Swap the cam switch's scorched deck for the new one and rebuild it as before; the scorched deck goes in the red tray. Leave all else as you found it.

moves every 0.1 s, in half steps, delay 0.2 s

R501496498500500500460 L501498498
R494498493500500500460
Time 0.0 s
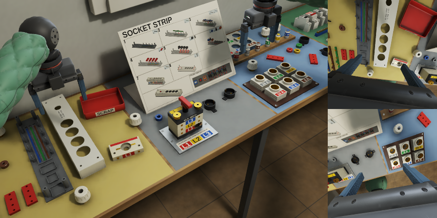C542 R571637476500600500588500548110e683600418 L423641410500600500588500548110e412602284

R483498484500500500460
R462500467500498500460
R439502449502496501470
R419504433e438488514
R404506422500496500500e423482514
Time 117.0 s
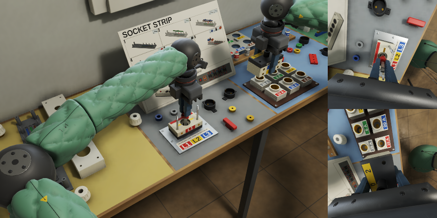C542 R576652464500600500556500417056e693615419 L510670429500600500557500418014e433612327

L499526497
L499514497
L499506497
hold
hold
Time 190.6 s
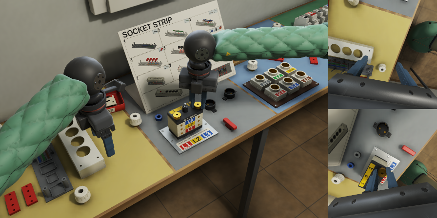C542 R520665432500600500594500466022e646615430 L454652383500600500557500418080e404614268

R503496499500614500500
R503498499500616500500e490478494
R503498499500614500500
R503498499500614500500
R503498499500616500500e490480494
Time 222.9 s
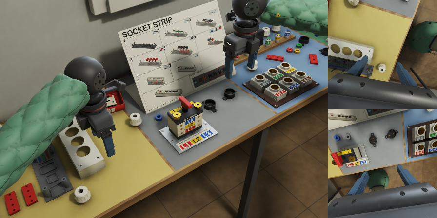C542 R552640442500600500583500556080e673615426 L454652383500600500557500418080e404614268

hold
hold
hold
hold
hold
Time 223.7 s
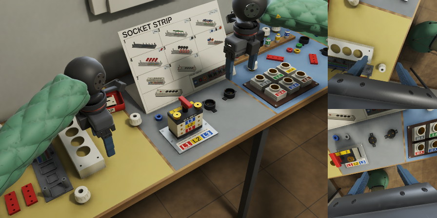C542 R552641442500600500583500556080e674616426 L454652383500600500557500418080e404614268

done
